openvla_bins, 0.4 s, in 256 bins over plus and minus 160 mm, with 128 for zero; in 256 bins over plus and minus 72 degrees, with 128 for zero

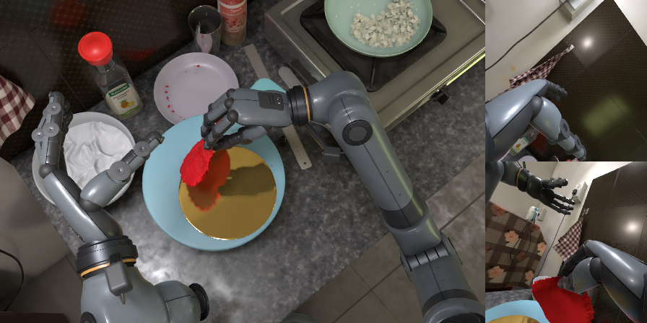R -48 -33 793, -70 46 55, -71 -35 -61, 0, tips 17 36 125, 24 52 125, 6 52 126, -13 47 121. L -158 -43 549, 34 -89 30, 94 34 -5, 96, tips 17 13 122, 29 -106 124, 6 -107 125, -18 -107 121. Camera 977, 1 -31 -95

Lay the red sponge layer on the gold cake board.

129 158 118 128 126 124 0 128 128 128 128 128 128 128 128 128 128 128 128 128 128 128 128 128 128 255 128 128 128 128 128 128 128 128 128 128 128 128
